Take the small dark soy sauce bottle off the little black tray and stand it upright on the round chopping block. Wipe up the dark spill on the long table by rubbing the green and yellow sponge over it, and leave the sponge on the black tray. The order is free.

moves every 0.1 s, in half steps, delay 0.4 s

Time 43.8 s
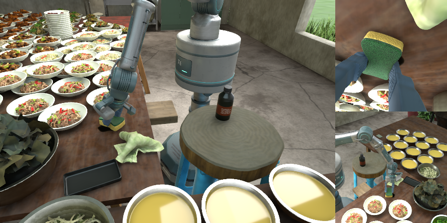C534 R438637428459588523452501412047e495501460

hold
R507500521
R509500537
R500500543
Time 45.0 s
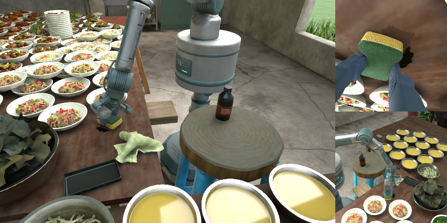C534 R433639433459588523452501412047e491503462

R534498489
R544500519
R545500543
R537500560
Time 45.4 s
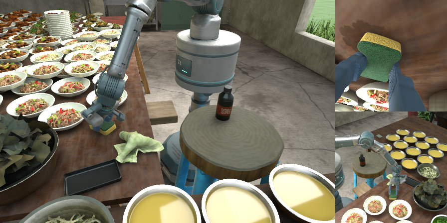C534 R429639421459588523452501412047e491510459

R522500566
R501500557
R484502540
R469500514
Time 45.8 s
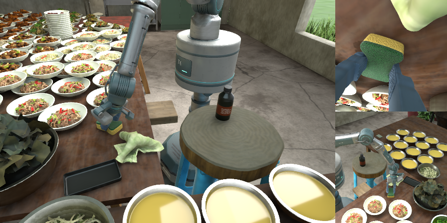C534 R437639425458588522453500412047e494506458

R459500488
R458500462
R467500449
R483498446
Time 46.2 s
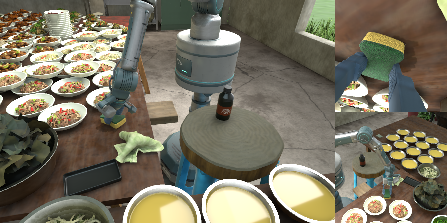C534 R437639434459588522453500412047e493500462

R503500457
R522500479
R531498499
R524498508
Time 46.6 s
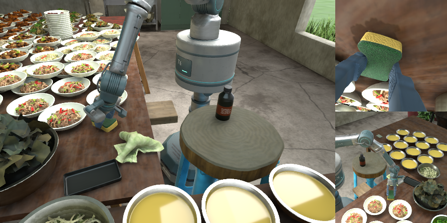C534 R429639426459588523452501412047e490507461

R512500507
hold
hold
R503484502
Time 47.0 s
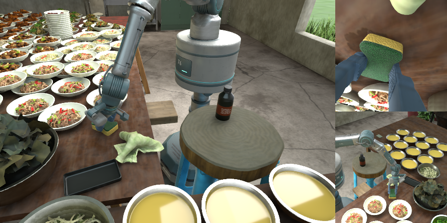C534 R433639422459588523453501412047e493509459

R504466501
R505442494500494500500
R506426479499488502500
R510430457499478502500
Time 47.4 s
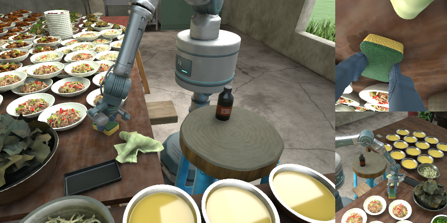C534 R433639422459588523453500412047e493508459

R515444438499470502500
R516460424499466502500
R520472416497464500500
R521484415497464500500
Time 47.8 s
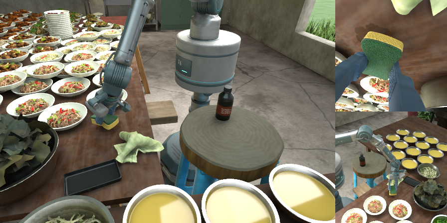C534 R434627419457588519459499409047e495499460

R521490412499466502500
R521494415499466502500
R521496415497466500500
R521498415497464500500
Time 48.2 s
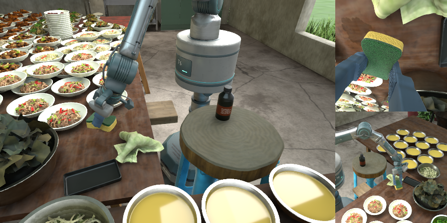C534 R438620401453588507483498401047e501495458

R522502413497464500500
R522508413496464499500
R521516418496466499500
R518528428497470500500
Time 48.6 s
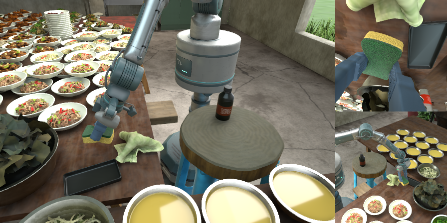C534 R442619382452588494509498400047e505501454

R517540442497476500500
R509542469497486500500
R502534491497494500500
R500516503
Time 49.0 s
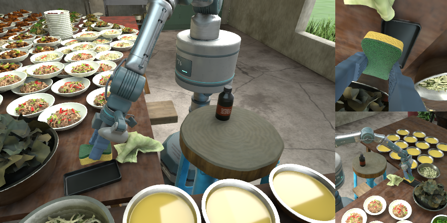C534 R446622366455588482531497405047e507511450

hold
hold
R500498503
hold
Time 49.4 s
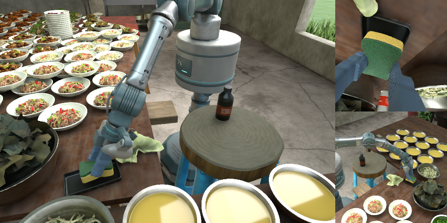C534 R448630357458588477542496409047e508524448

hold
hold
hold
R501494506
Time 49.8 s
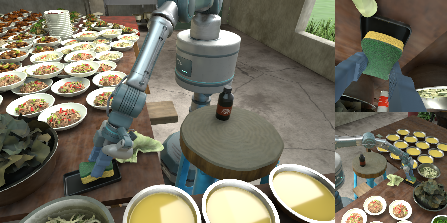C534 R448631357458587476542496410047e508524448

R502494507
hold
hold
hold
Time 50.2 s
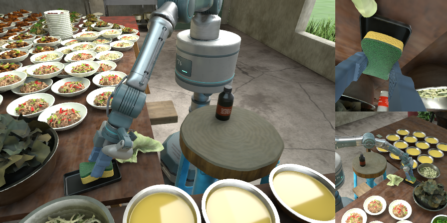C534 R448631357458587476542496409047e508525448

R496508502
R493520499
R496524502
R500518503
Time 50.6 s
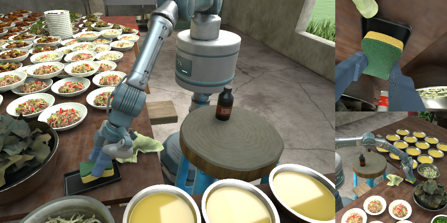C534 R448631357458587476542496409047e508524448

R502508504
hold
R500498503
hold
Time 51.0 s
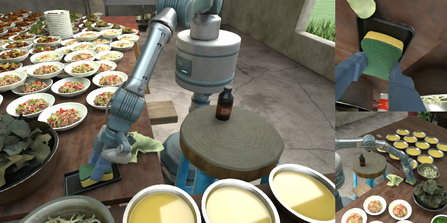C534 R447636357458587476542496409047e507529448

hold
R504494498500500500534
R507494495
R508492493
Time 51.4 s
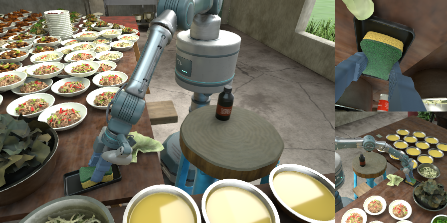C534 R447637357458587476542496410047e507530448

R506486492
R502474497
R502458504
R504430511
